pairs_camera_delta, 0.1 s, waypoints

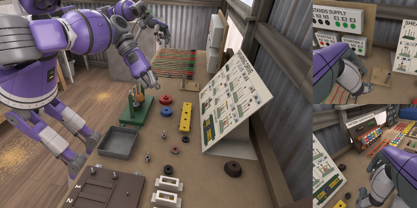R 7 -65 596, 56 63 54, 14 57 -81, 25, tips 16 19 106, 16 74 108, 6 44 74, -10 40 66. L 41 -346 1001, 17 99 2, -95 17 -25, 14, tips 15 -26 124, 16 -67 125, 6 -44 74, -10 -40 66. Base. Camera 529, 0 -82 -58

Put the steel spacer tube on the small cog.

R: position x=-6 y=+8 z=-11 rotation rx=+0.0 ry=+1.7 rz=+0.9 grip=+1 thumb thumb_x=+0 thumb_y=-1 thumb_z=+0 index index_x=+0 index_y=-1 index_z=+0 middle middle_x=+0 middle_y=+0 middle_z=+0 ring ring_x=+0 ring_y=+0 ring_z=+0 | L: position x=+15 y=+16 z=+2 rotation rx=+0.0 ry=-1.2 rz=-0.9 grip=-1 thumb thumb_x=+0 thumb_y=+0 thumb_z=+0 index index_x=+0 index_y=+1 index_z=+0 middle middle_x=+0 middle_y=+0 middle_z=+0 ring ring_x=+0 ring_y=+1 ring_z=-1 | base forward=+0 left=+0 turn_left=+0.0
